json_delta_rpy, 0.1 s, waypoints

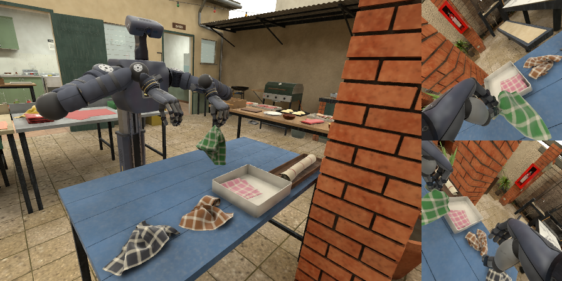R 496 -193 324, 13 4 -99, 95 28 14, 37, tips 15 21 124, 21 73 125, 4 73 125, -13 73 121, -27 76 109. L 530 72 275, 3 -1 -100, -100 8 -3, 0, tips 16 -36 124, 22 -51 126, 5 -49 126, -12 -47 122, -27 -49 110. Base. Camera 1105 -740 529, -57 75 -32, 79 62 4

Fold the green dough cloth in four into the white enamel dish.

{"right": {"position": {"x": 0.1, "y": 0.3, "z": -0.6}, "rotation": {"roll": 0.0, "pitch": 0.1, "yaw": -0.5}, "thumb": {"thumb_x": -0.1, "thumb_y": 0.1, "thumb_z": 0.0}, "index": {"index_x": -0.3, "index_y": 0.4, "index_z": 0.0}, "middle": {"middle_x": 0.0, "middle_y": -0.1, "middle_z": 0.0}, "ring": {"ring_x": -0.2, "ring_y": -0.6, "ring_z": -0.1}, "little": {"little_x": 0.2, "little_y": 0.2, "little_z": 0.8}}, "left": {"position": {"x": -60.7, "y": -5.9, "z": -24.7}, "rotation": {"roll": 0.0, "pitch": 1.2, "yaw": 0.7}, "thumb": {"thumb_x": 4.1, "thumb_y": -38.1, "thumb_z": -20.7}, "index": {"index_x": -3.7, "index_y": 23.8, "index_z": -12.3}, "middle": {"middle_x": -0.3, "middle_y": 12.2, "middle_z": -6.8}, "ring": {"ring_x": 0.0, "ring_y": -0.7, "ring_z": -0.1}, "little": {"little_x": 0.0, "little_y": -0.9, "little_z": 0.0}}, "base": {"forward": 0.2, "left": 0.0, "turn_left": 0.0}}
